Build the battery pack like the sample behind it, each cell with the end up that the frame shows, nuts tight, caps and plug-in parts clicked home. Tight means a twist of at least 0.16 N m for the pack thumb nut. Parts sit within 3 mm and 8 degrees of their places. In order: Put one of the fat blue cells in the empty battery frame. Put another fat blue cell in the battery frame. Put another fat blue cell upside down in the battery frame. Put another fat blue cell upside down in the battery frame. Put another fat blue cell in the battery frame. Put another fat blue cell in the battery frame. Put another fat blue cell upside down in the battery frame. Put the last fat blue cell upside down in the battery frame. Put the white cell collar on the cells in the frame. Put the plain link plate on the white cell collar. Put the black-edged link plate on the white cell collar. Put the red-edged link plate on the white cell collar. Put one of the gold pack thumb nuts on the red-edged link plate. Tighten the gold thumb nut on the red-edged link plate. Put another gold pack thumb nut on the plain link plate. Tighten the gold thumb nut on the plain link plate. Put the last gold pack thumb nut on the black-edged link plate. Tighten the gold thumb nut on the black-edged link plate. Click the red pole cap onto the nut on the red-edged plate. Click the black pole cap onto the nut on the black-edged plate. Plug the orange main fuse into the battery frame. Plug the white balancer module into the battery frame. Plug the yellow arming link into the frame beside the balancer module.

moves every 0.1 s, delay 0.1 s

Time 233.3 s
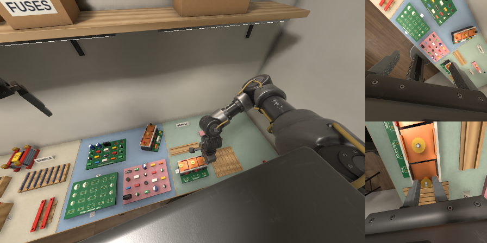C552 R528678321500600500460500592028e572579352 L396564298500600500565500576110e370485241 E480552

hold
R500501500
R500501500500504500500
R500501500500524500500
R500501500500546500500e502503499
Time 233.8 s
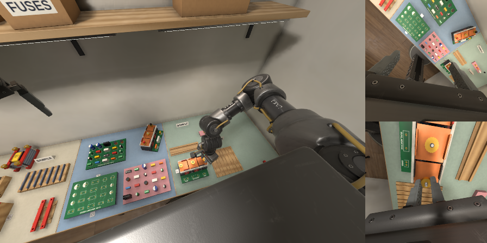C552 R528678321500600500446500584020e572578352 L396564299500600500565500576110e370485241 E480552

R500501500500557500500
R500502500500559500500
R500502500500560500500e503505498
R500502500500560500500
R500502499500559500500
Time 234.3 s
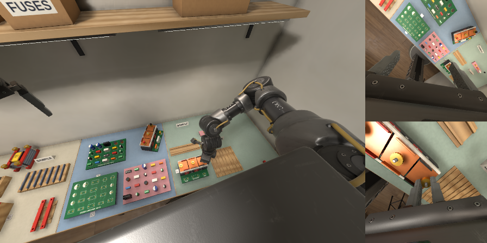C552 R528678321500600500543500590020e573580352 L396564299500600500565500576110e370485241 E480552

R500502499500560500500
R500502499500560500500e504504499
R500502499500560500500
R500502499500560500500
R500502499500560500500
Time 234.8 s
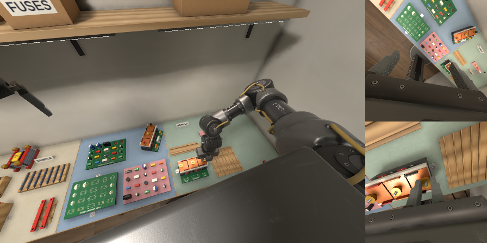C552 R528678321500600500600500505020e575582350 L396564299500600500565500576110e370485241 E480552

R500502499500561500500e503504498
R499502499500560500500
R499502499500559500500
R499502499500560501500e502505497
R499502499500561501500
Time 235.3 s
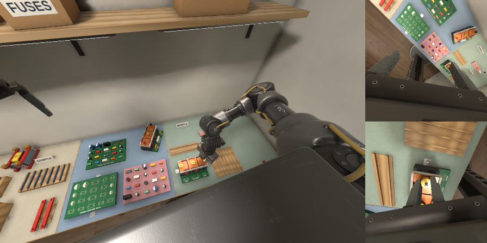C552 R528679321500600500552500415020e576584349 L396564299500600500565500576110e370485241 E480552

R499502499500560500500
R499502499500560500500
R499502500500560500500
R499502500500559500500e502504498
R499502500500556500500
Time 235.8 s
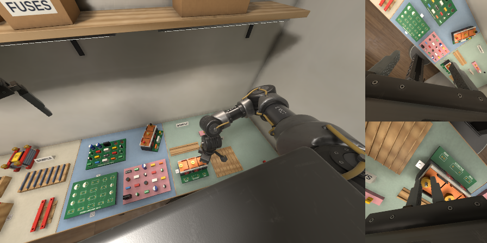C552 R528679321500600500450500413020e578587348 L396564299500600500565500576110e370485241 E480552

R499502500500537500500
hold
R499502500500503500500
hold
hold
R499500500500500500510
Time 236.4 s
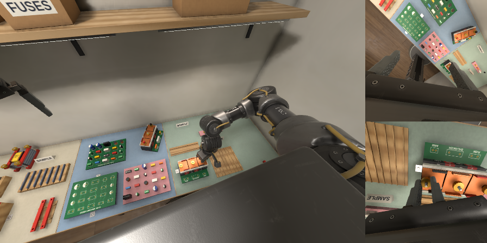C552 R528679321500600500419500442020e578587348 L396564299500600500565500576110e370485241 E480552

R499499500500500500508
hold
R500499500500497500500
R500500500500477500500
R501500500500455500500e499496502
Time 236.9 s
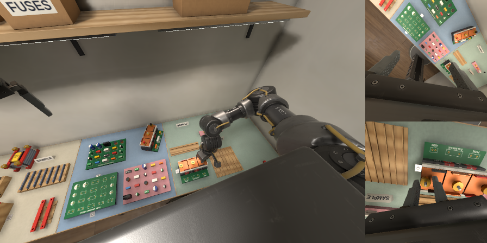C552 R528678321500600500419500441028e578587347 L396564298500600500565500576110e370485241 E480552

R501500500500443501500
R500500500500442501500
R500500500500441500500e496496503
R500500500501441500500
R500499500500441500500
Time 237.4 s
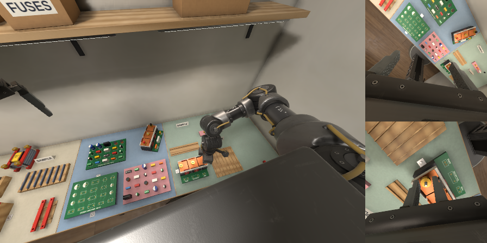C552 R528678321500600500502500400028e577586348 L396564298500600500565500576110e370485241 E480552

R500500499500441500500e497496502
R500500500500441500500
R500500500500442500500
R500500500500441500500e496496502
R500500500500441500500
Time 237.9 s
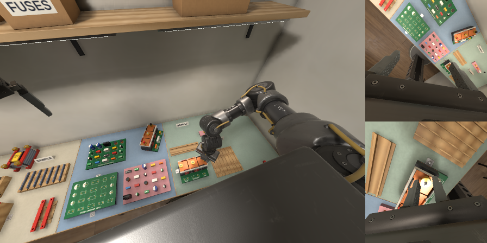C552 R528678321500600500589500453028e576584349 L396564299500600500565500576110e370485241 E480552

R500500500500441500500
R500500500500441500500e498495503
R500500500500441501500
R500500500500442500500
R500500500500441500500
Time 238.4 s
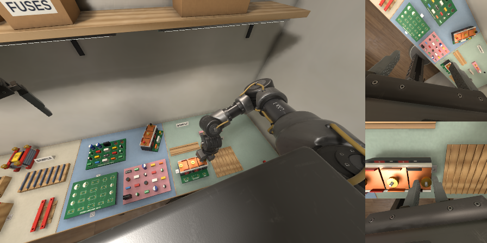C552 R528678321500600500583500555028e575581351 L396564298500600500565500576110e370485241 E480552

R500500500500441500500e496494503
R500500499500441500500
R500499500500441500500
R500499500500441500500
R500500500500445500472
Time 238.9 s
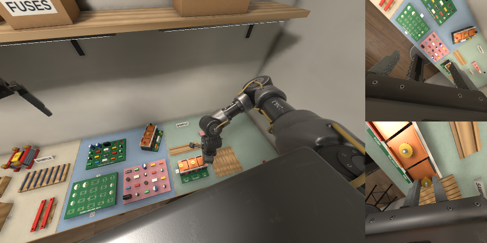C552 R528678321500600500491500600028e573579352 L396564299500600500565500576110e370485241 E480552

R500502500500465500500e498497502
R500503500
hold
R500501500500504500500
R500501500500523500500
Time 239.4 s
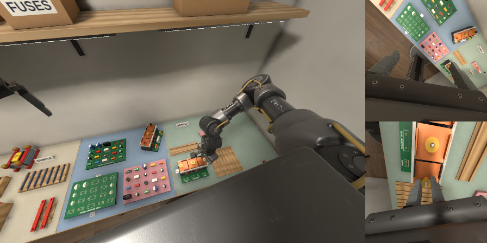C552 R528679321500600500442500582020e572578352 L396564299500600500565500576110e370485241 E480552

R500501500500544500500
R500501500500555500500
R500501500500558500500e505505498
R500501500500559500500
R500501500500558500500e504504498
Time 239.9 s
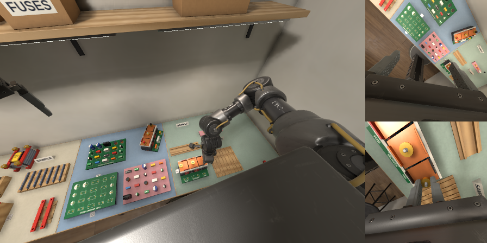C552 R528679321500600500510500600020e573580351 L396564299500600500565500576110e370485241 E480552

R500501500500558500500
R500501499500558500500
R500501499500557500500e503505498
R500501499500557500500
R500501499500558500500
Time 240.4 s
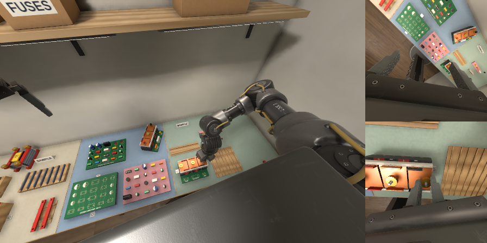C552 R528679321500600500591500542020e575583350 L396564298500600500565500576110e370485241 E480552

R500502499500558500500e502504498
R500502499500557500500
R500502499500557500500
R500502499500557500500
R499502499500557500500e501505498
